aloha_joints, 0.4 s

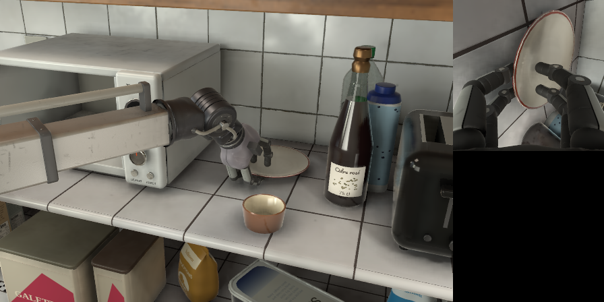R joints -29 133 172 18 -50 -27, 849 505 26, 45 52 -73, 48 55 68, 21, tips 18 -20 147, 18 17 146, -18 18 146, -18 -18 147. Torso joints 686. Camera 678 -406 478, 10 91 -41, 99 -11 1
[-0.502, 0.133, 0.172, 0.313, -0.874, -0.464, 0.17, 0.018, -0.020, 0.147, 0.018, 0.017, 0.146, -0.018, 0.018, 0.146, -0.018, -0.018, 0.147, 0.686]

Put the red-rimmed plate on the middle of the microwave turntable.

[-0.501, 0.133, 0.172, 0.315, -0.872, -0.465, 0.11, 0.018, -0.021, 0.146, 0.018, 0.009, 0.147, -0.018, 0.011, 0.147, -0.018, -0.019, 0.147, 0.686]
